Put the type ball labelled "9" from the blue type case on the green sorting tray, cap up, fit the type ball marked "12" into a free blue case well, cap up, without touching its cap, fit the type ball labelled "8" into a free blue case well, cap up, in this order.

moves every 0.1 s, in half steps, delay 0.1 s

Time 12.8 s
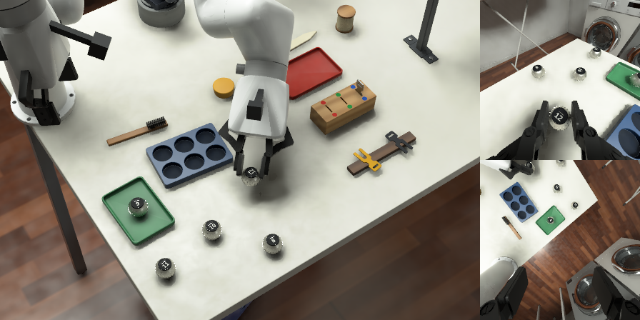C554 R434727440518597486489488401089e403679553 L504787454485553417402500518033e494684569

L439492565500512500500
L443510561500512500500
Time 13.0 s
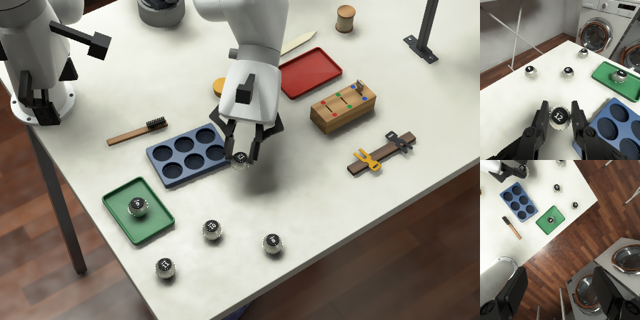C554 R434727440518597486489488401089e403679553 L499784459481553417403500522033e495680574

L456522550500510500500e477500529
L468520536e475506521
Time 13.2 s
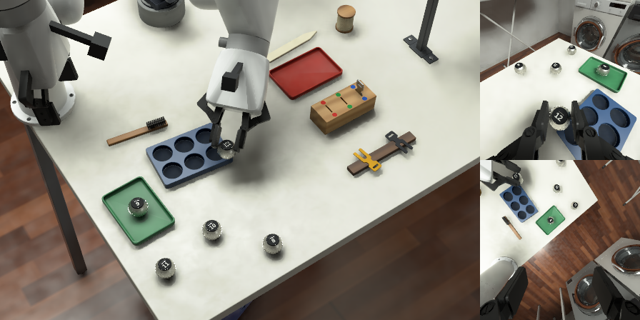C554 R434727440518597486489488401089e403679553 L493784466478553418404500526033e495678578

L483518519500504500500e480508509
L496516506
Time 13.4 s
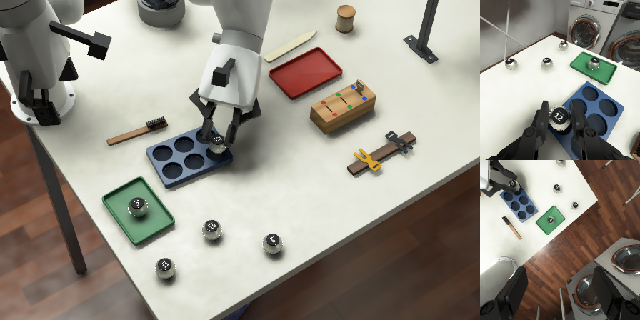C554 R434727440518597486489488401089e403679553 L489787470476553419404500529033e491679581

hold
L500506500
